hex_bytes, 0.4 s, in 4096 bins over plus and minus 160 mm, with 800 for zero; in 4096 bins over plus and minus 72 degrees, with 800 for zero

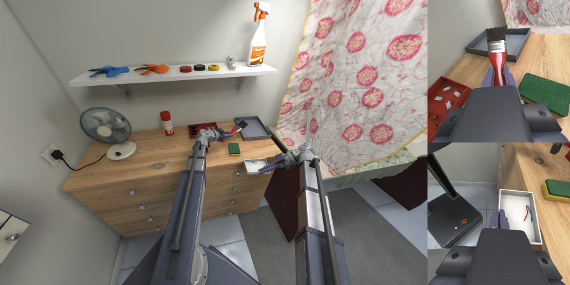R 254 612 483, -80 59 -5, -8 -3 100, 2. L 104 566 753, 68 40 61, 61 14 -78, 22. Camera 1490, 0 65 76, 100 0 0

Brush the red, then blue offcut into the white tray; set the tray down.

72FC305FE76B862850FFFA93857BC88AB8925CFFD0
